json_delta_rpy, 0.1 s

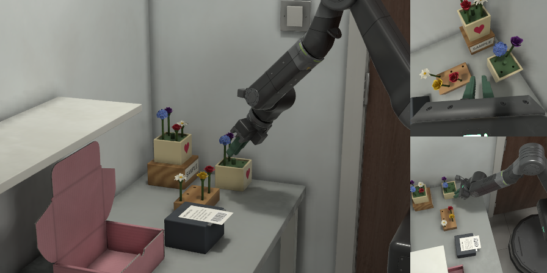R 670 -188 145, 60 -10 -80, -23 -97 -5, 14. Camera -74 1463 757, 43 -85 -30, -89 -45 -1

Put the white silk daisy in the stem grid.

{"arm": {"position": {"x": -4.6, "y": 12.1, "z": -0.8}, "rotation": {"roll": -0.1, "pitch": -1.1, "yaw": 0.3}}}
